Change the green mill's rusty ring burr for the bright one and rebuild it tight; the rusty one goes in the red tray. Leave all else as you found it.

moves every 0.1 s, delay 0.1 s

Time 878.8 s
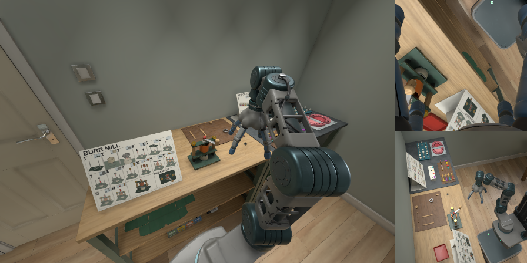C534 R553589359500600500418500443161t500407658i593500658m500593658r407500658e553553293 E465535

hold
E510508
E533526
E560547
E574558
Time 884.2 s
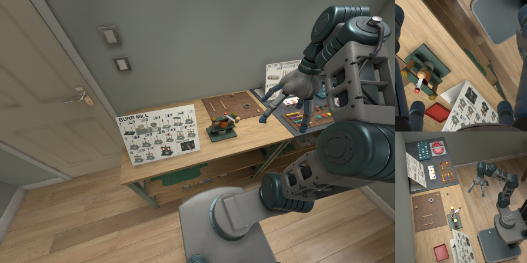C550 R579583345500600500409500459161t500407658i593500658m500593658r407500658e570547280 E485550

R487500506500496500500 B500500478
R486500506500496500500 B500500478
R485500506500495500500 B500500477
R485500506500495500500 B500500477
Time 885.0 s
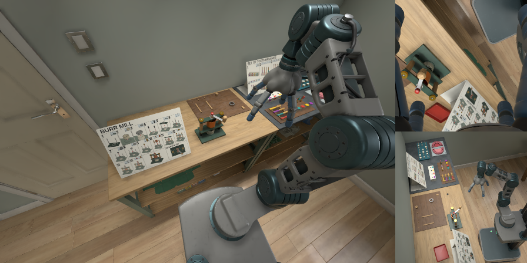C550 R567583350500600500416500446161t500407658i593500658m500593658r407500658e569547285 E485550

R483500505500495500500 B500500475
R483500505500495500500 B500500476
R483500505500495500500 B500500475
R483500504500495501500 B500500475
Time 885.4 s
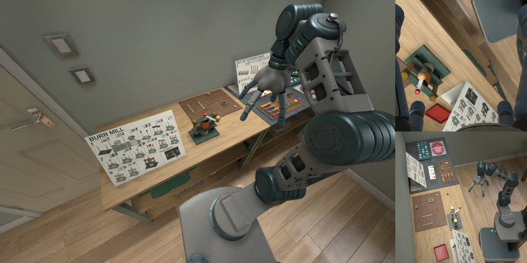C550 R559583352501600500420500440161t500407658i593500658m500593658r407500658e568547288 E485550

R483500504500495501500 B500500475
R482500503501495500500 B500500475
R482500503501495500500 B500500475
R482499503500495500500 B500500475
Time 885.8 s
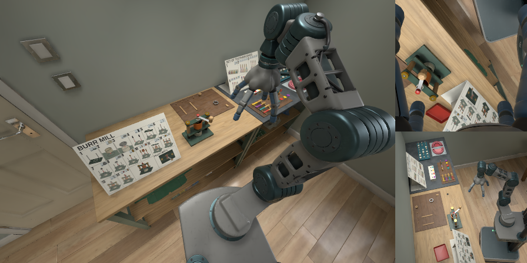C550 R552583354500600500424501435161t500407658i593500658m500593658r407500658e567547290 E485550

R483500503499495500500 B500500476
R482500503500495500500 B500500476
R482500502500495501500 B500500476
R483500501500495501500 B500500476
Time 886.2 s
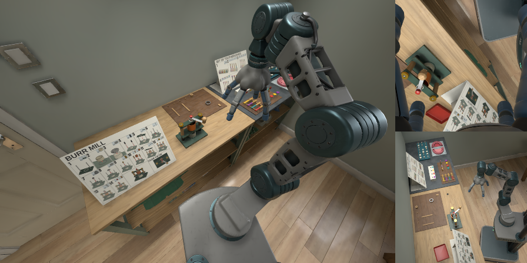C550 R544583355500600500430500429161t500407658i593500658m500593658r407500658e566547293 E485550

R483500501500495500500 B500500477
R483500501500495500500 B500500477
R483500500500495500500 B500500478
R484500500500495500500 B500500478
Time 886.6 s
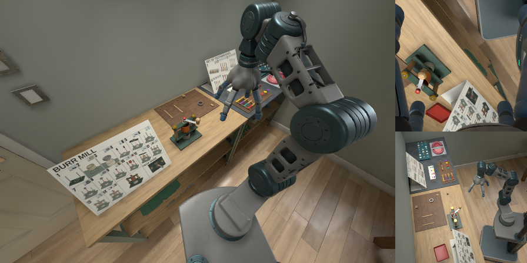C550 R537583355500600500435500424161t500407658i593500658m500593658r407500658e564547295 E485550

R484500500500495500500 B500500479
R485500500500496500500 B500500479
R485500500500496501500 B500500480
R485500499500496501500 B500500480
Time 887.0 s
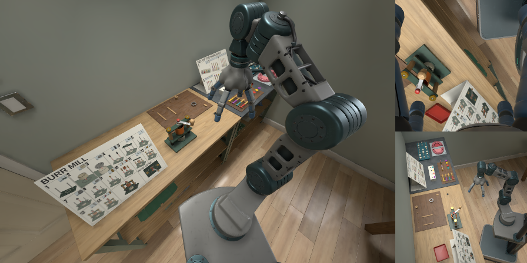C550 R531583355501600500440501420161t500407658i593500658m500593658r407500658e562547297 E485550

R485500499500496500500 B500500481
R486500499500496500500 B500500482
R487500499500496500500 B500500483
R487500498500496500500 B500500484
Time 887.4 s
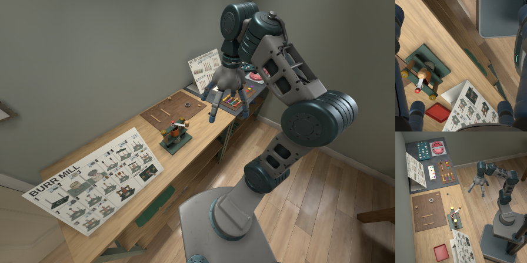C550 R524583355500600500445500416161t500407658i593500658m500593658r407500658e560547300 E485550

R487500498500496500500 B500500485
R488500498500496500500 B500500486
R489500499500497500500 B500500486
R490500499500497501500 B500500487
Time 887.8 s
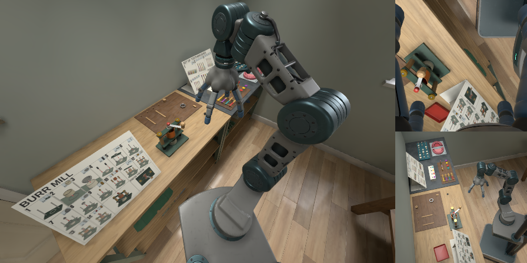C550 R519583354501600500450501413161t500407658i593500658m500593658r407500658e559547302 E485550

R491500498500497501500 B500500488
R491500498500497500500 B500500489
R492500498 B500500490
R492500499500498500500 B500500491
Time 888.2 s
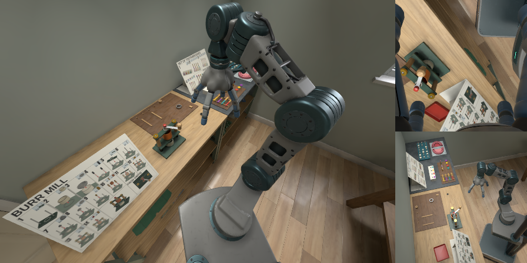C550 R516583353500600501453501412161t500407658i593500658m500593658r407500658e558547302 E485550

R493500498500498500500 B500500492
R493500498500498500500 B500500493
R494500499499498500500 B500500495
R495500499 B500500496
